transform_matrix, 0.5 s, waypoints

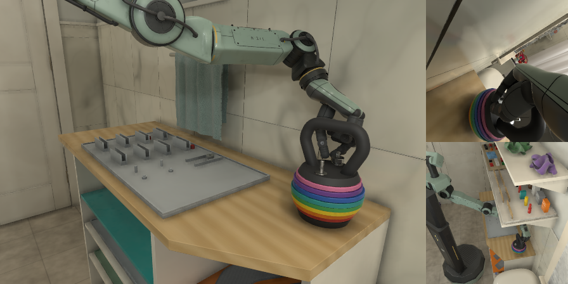R 326 -704 132, -24 13 -96, -46 -89 -1, 0, tips 17 40 147, 24 57 144, 8 53 85, -13 50 74. Base. Camera -331 -515 345, 95 13 -29, 14 -99 1
matrix: 0.858 -0.456 -0.237 0.326 -0.436 -0.890 0.132 -0.704 -0.271 -0.010 -0.962 0.132; gripper: 0.000; thumb: 0.017 0.040 0.147; index: 0.024 0.057 0.144; middle: 0.008 0.053 0.085; ring: -0.013 0.050 0.074
base: 0.000 0.000 0.000

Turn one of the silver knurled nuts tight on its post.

matrix: 0.858 -0.455 -0.241 0.322 -0.437 -0.891 0.126 -0.705 -0.272 -0.003 -0.962 0.134; gripper: 0.027; thumb: 0.019 0.030 0.149; index: 0.016 0.103 0.150; middle: 0.008 0.052 0.090; ring: -0.013 0.048 0.080
base: 0.000 0.000 0.001
